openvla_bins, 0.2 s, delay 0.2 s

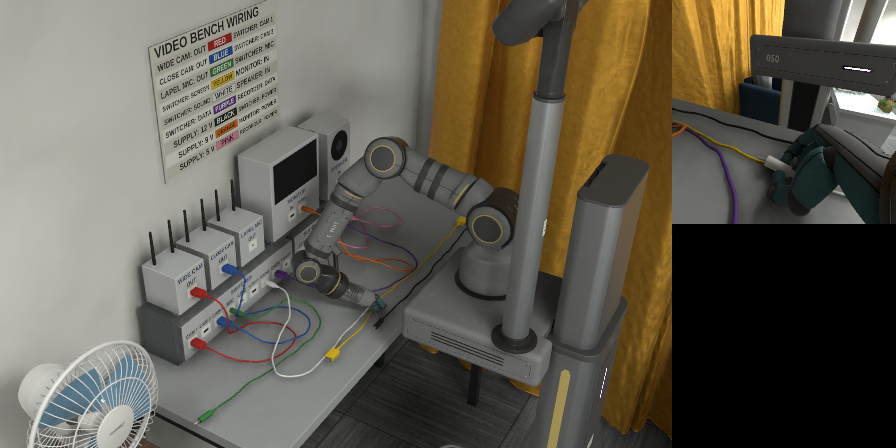R 92 195 1940, 35 41 84, 82 30 -49, 2, tips 14 27 90, 16 47 91, 6 37 55. Base. Camera 1174, 0 -85 -52

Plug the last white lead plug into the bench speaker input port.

128 120 123 128 128 128 0 128 128 128 128 128 128 128 129 127 128 128 128
